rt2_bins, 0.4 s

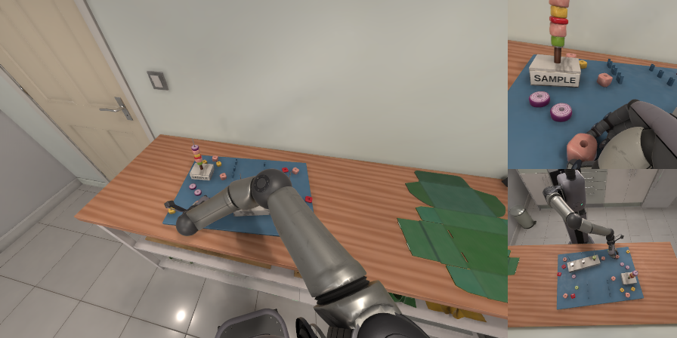R 559 118 28, 48 39 -79, 64 -77 0, 15, tips 13 20 105, 12 58 105, 6 36 62, -8 34 55. Base. Camera 130 -19 636, 68 -16 -72, -23 -97 0

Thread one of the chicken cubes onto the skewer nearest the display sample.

0 123 110 179 128 128 107 255 129 140 125 130 118 125 128 128 126 128 128 126 128 128 128
